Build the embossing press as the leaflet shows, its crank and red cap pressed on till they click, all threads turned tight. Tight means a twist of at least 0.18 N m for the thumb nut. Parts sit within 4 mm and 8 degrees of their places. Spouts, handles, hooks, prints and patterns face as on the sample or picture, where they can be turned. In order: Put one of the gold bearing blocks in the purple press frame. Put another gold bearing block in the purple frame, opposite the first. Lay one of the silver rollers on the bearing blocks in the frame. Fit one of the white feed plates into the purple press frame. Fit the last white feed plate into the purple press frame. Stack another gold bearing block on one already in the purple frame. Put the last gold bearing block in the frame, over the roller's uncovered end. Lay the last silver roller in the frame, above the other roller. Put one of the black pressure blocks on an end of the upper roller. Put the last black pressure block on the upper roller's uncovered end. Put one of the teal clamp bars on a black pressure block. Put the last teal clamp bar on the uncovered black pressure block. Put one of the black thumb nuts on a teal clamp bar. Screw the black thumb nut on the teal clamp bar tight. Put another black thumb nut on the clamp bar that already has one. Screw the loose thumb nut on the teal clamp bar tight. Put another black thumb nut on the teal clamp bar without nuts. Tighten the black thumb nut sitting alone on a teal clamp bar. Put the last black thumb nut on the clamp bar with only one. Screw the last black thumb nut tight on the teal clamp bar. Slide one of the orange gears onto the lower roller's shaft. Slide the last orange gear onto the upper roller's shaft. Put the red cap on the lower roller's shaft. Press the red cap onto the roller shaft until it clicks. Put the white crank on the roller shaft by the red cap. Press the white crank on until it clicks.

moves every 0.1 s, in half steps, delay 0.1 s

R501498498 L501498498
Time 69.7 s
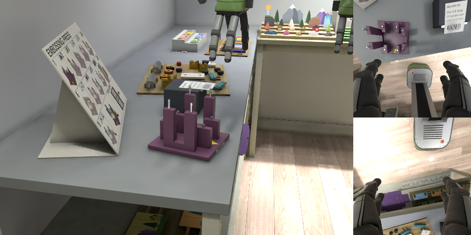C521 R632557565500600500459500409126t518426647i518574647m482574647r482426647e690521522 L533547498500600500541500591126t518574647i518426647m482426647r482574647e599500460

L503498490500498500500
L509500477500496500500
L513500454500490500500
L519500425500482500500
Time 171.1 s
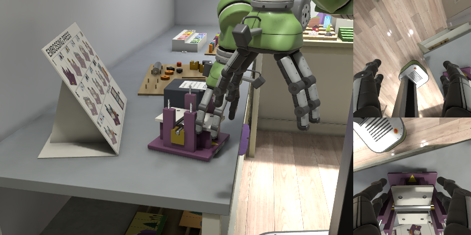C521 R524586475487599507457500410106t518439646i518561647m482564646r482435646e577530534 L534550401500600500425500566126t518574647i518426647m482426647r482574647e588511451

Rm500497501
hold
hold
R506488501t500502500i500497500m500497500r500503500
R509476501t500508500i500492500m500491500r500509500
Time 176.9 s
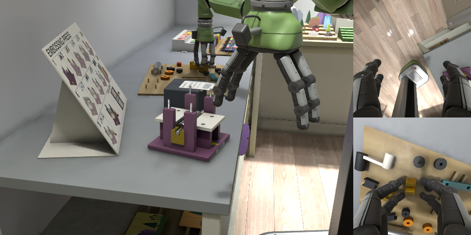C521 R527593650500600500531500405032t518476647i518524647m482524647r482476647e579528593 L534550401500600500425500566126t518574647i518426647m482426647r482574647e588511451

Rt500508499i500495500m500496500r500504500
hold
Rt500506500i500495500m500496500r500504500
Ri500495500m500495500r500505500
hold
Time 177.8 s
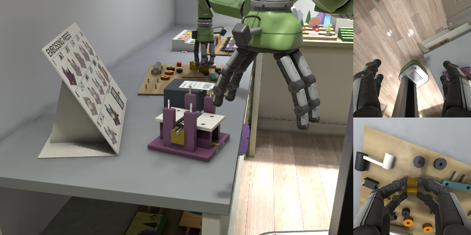C521 R527593650500600500531500405018t518483647i518518647m482517647r482483647e579528593 L534550401500600500425500566126t518574647i518426647m482426647r482574647e588511451

Rt500504499i500492498m500498500
Ri500492498m500497500r500505498
Rt500504498m500495499
R502496501
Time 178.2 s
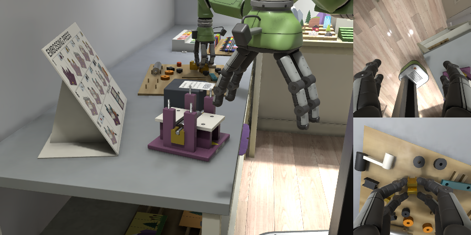C521 R527593650500600500531500405017t518484647i518517647m482517647r482483647e579528593 L534549401500600500425500566126t518574647i518426647m482426647r482574647e588511451

R502484501
R501468498
R501448491500502500500
R499432478
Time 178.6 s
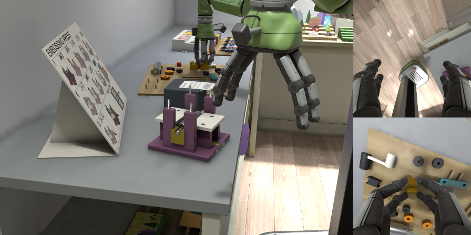C521 R527587649500600500530500405017t518484646i518517647m482517647r482483647e579527593 L534549401500600500425500566126t518574647i518426647m482426647r482574647e588511451

R496428453500506500500
R492436428500508500500
R490444412500510500500
R487448406498512499500
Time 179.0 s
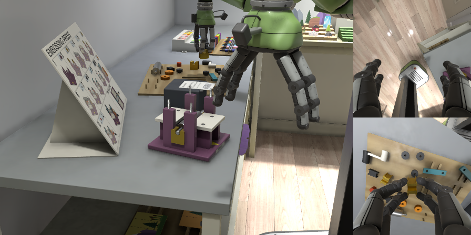C521 R525573636500600501525501403017t518484646i518517647m482517647r482483647e582525585 L534549401500600500425500566126t518574647i518426647m482426647r482574647e588511451

R488452404498512499500
R488454404498512499500
R487462401497512501500
R485470397497512501500
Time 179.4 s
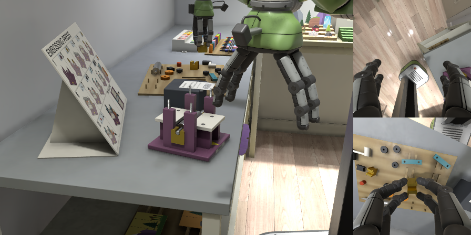C521 R522563615499600501516501401017t518484646i518517647m482517647r482483647e586523577 L534550401500600500425500566126t518574647i518426647m482426647r482574647e588511451

R484480395498512499500
R480486394498512499500
R473490397498512499500
R469490400497512501500
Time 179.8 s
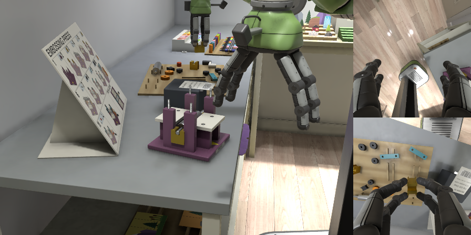C521 R517560592500600501507501400017t518484646i518517647m482517647r482483647e587523572 L535550401500600500425500566126t518574647i518426647m482426647r482574647e588511451

R472490399497512501500
R482490398497512501500
R496492397498512499500
R505490395500512500500
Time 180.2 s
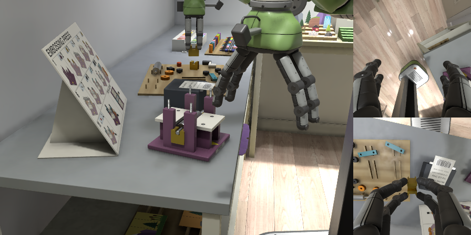C521 R513558569500600501498501400017t518484646i518517647m482517647r482483647e585523568 L534550401500600500425500566126t518574647i518426647m482426647r482574647e588511451

R503488394499514502500
R499488394497514501500
R491488394497512501500
R487490394497512501500
